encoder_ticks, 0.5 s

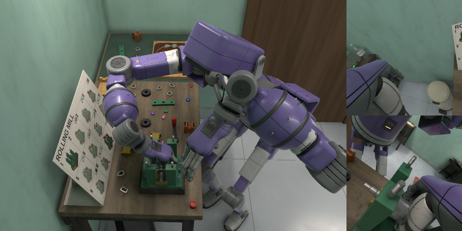R joints 120 38 -90 101 123 -78 -78, 417 -53 96, 0 2 -100, -73 69 1, 34, tips 15 22 124, 24 71 125, 6 72 125, -10 43 55. L joints 157 49 -74 111 92 -103 63, 459 158 400, 0 0 -100, -100 0 0, 96, tips 15 12 123, 21 -106 124, 4 -106 125, -13 -107 122. Torso joints 312. Base. Camera 828 471 1095, -45 -50 -74, -74 67 -1
3416,2480,1022,3201,3451,1164,1159,34,15,22,124,24,71,125,6,72,125,-10,43,55,3833,2601,1211,3314,3100,871,2760,96,15,12,123,21,-106,124,4,-106,125,-13,-107,122,312,0,0,2048

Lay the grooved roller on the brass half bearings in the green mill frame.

3416,2480,1022,3202,3452,1163,1159,43,15,17,124,25,76,126,6,77,126,-10,42,56,3833,2602,1211,3314,3100,871,2760,96,15,12,123,21,-106,124,4,-106,125,-13,-107,122,312,0,0,2048
